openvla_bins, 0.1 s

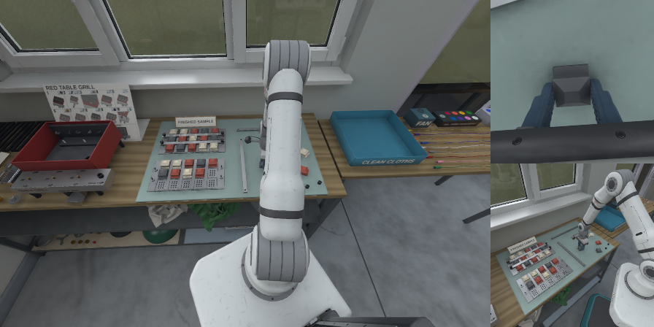R 97 -4 972, 0 62 79, 10 -78 62, 40. Base. Head -27 52. Camera 793, 0 -62 -79

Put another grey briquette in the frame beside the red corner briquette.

128 127 127 128 128 128 72 128 128 128 128 128
